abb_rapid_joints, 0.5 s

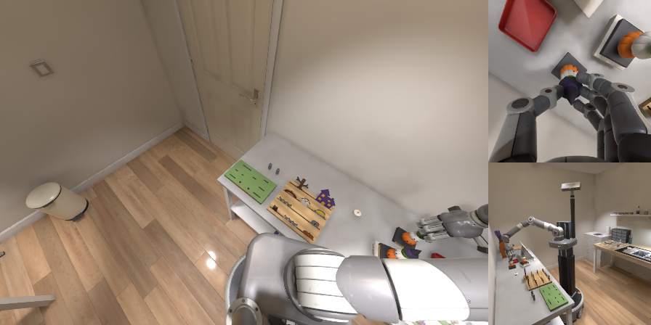R joints 81 65 37 71 -59 69 -159, 397 -583 163, -1 2 -100, -21 98 3, 27, tips 0 -22 174, 30 20 177, 0 28 179, -30 19 176. Torso joints 902. Base. Camera 10 174 961, 56 14 -81, 25 -97 0
MoveAbsJ [80.8,64.7,37.5,70.6,-59.2,69.4,-159.2], vmax, fine, tool0;
g_MoveTo 27.1;
Set_thumb [0.0,-22.3,174.5];
Set_index [30.3,19.5,176.6];
Set_middle [0.0,28.1,179.1];
Set_ring [-30.3,18.8,176.5];
Set_torso [902.0];
Set_base [0.0,0.0,0.0];

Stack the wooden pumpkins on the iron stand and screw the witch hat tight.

MoveAbsJ [80.8,64.7,37.5,70.8,-59.2,69.1,-159.0], vmax, fine, tool0;
g_MoveTo 61.1;
Set_thumb [0.0,-42.8,175.7];
Set_index [30.3,40.2,177.8];
Set_middle [0.0,41.2,178.1];
Set_ring [-30.3,40.0,177.9];
